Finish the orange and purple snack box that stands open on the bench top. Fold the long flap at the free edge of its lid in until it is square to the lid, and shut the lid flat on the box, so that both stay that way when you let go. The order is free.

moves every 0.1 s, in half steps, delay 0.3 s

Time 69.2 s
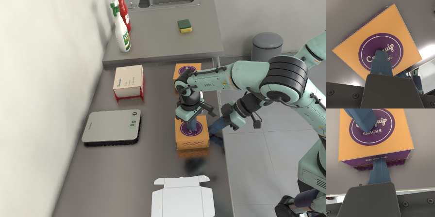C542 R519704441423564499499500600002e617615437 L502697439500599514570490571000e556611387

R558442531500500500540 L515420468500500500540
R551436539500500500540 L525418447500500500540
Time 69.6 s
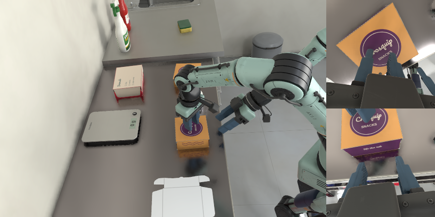C542 R528699444423564499499500600054e624609439 L503691438500599514570490571042e558609387

R530454529 L528452444
R519470520 L517470462
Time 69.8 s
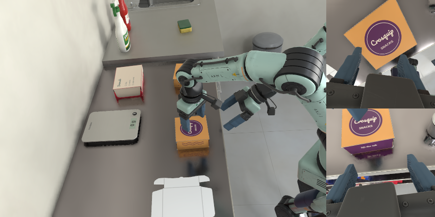C542 R533693447423564499499500600094e630605442 L505684434499599514570490571082e563605386

hold
L504496494
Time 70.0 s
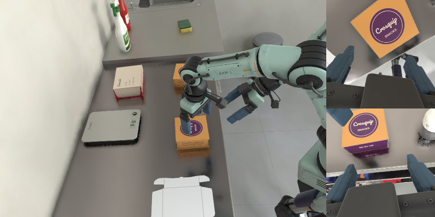C542 R536689450423564499499500600094e635601447 L507679428499599514570490571094e570602386

hold
hold
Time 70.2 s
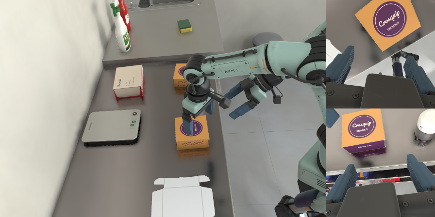C542 R537686452423564499499500600094e638599449 L509676425499599515570490571094e574600386

hold
hold
